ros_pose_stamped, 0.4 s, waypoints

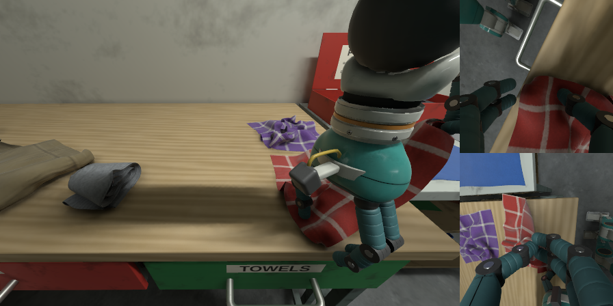R 379 -274 983, 25 2 -97, -97 0 -25, 0, tips 0 -6 145, 12 2 146, -12 4 148. L 333 -133 839, -6 -3 -100, 91 40 -6, 52, tips 0 36 145, 12 -34 147, -12 -34 147. Base. Head 0 33. Camera 197 0 1054, 84 0 -54, 0 -100 0
right_pose: {position: {x: 0.3786, y: -0.2739, z: 0.9828}, orientation: {x: -0.704, y: 0.699, z: -0.083, w: 0.094}}
right_gripper: {position: 0.0000}
right_thumb: {thumb_x: 0.0000, thumb_y: -0.0061, thumb_z: 0.1454}
right_index: {index_x: 0.0115, index_y: 0.0024, index_z: 0.1463}
right_middle: {middle_x: -0.0115, middle_y: 0.0041, middle_z: 0.1475}
left_pose: {position: {x: 0.3326, y: -0.1332, z: 0.8392}, orientation: {x: -0.547, y: -0.836, z: 0.027, w: 0.018}}
left_gripper: {position: 0.0521}
left_thumb: {thumb_x: 0.0000, thumb_y: 0.0355, thumb_z: 0.1454}
left_index: {index_x: 0.0115, index_y: -0.0336, index_z: 0.1465}
left_middle: {middle_x: -0.0115, middle_y: -0.0339, middle_z: 0.1466}
base: {forward: 0.0000, left: 0.0000, turn_left: 0.000}
head: {pan: 0.000, tilt: 0.576}

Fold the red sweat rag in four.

right_pose: {position: {x: 0.3911, y: -0.2666, z: 0.9781}, orientation: {x: -0.704, y: 0.699, z: -0.083, w: 0.094}}
right_thumb: {thumb_x: 0.0000, thumb_y: 0.0157, thumb_z: 0.1332}
right_index: {index_x: 0.0115, index_y: -0.0145, index_z: 0.1377}
right_middle: {middle_x: -0.0115, middle_y: -0.0149, middle_z: 0.1377}
left_pose: {position: {x: 0.3508, y: -0.1248, z: 0.8383}, orientation: {x: -0.547, y: -0.836, z: 0.027, w: 0.018}}
left_gripper: {position: 0.0534}
left_thumb: {thumb_x: 0.0000, thumb_y: 0.0364, thumb_z: 0.1461}
left_index: {index_x: 0.0115, index_y: -0.0340, index_z: 0.1466}
left_middle: {middle_x: -0.0115, middle_y: -0.0342, middle_z: 0.1467}
base: {forward: 0.0002, left: 0.0000, turn_left: 0.000}
